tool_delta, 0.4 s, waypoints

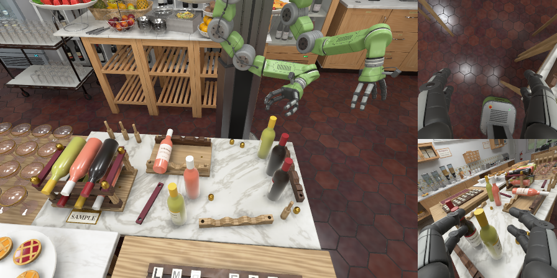R 290 559 713, -68 23 -69, -65 25 72, 78, tips 18 -47 147, 18 47 147, -18 46 146, -18 -47 146. L 682 543 733, 19 92 -36, -87 -1 -49, 126, tips 18 74 147, 18 -74 147, -18 -74 147, -18 74 147. Base. Camera 809, 0 73 69, 100 0 0

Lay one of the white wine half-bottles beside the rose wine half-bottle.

R381519513514496467499i500500500m500500500r500500500 L500500500 B500500500
